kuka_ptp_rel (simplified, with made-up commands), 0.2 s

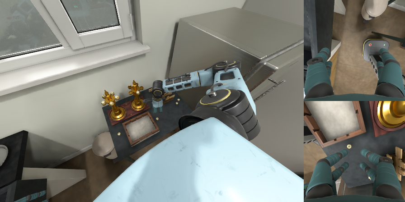R joints 37 75 -72 113 63 -65 75, 356 -330 132, 0 0 -100, 84 -54 0, 28, tips 18 -22 131, 19 22 131, -19 22 131, -19 -22 131. L joints -26 65 12 120 63 -89 113, 338 393 210, 0 0 -100, 0 -100 0, 112, tips 19 66 131, 19 -66 131, -19 -66 131, -19 66 131. Torso joints 836. Base. Head -43 55. Camera 105 -49 765, 42 -39 -82, -68 -73 0

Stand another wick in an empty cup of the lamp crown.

R: PTP_REL {A1 -1.97, A2 -1.05, A3 -3.45, A4 -2.78, A5 -2.95, A6 4.95, A7 -2.09}
R: GRIP(28.1)
